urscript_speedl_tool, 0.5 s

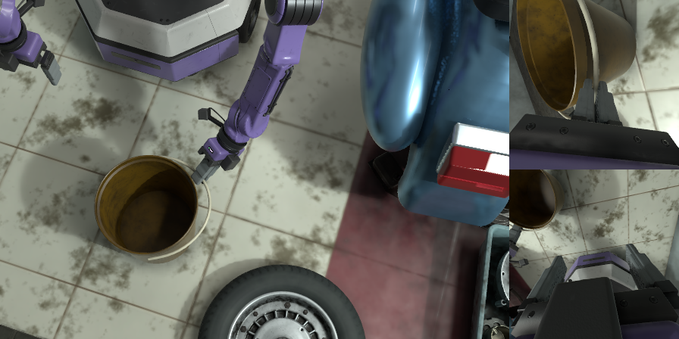R -419 1163 602, 0 100 0, -95 0 31, 94. L -103 1489 488, -55 72 -43, 60 70 39, 9. Camera 1693, 2 95 32, 100 -2 0

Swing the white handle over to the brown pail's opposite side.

speedl(in_tool([0.000, 0.000, 0.000, 0.00, 0.00, 0.00]), a=5) # right
rq_move(0) # right
speedl(in_tool([0.034, -0.160, -0.051, -0.30, -0.02, 0.64]), a=5) # left
rq_move(243) # left
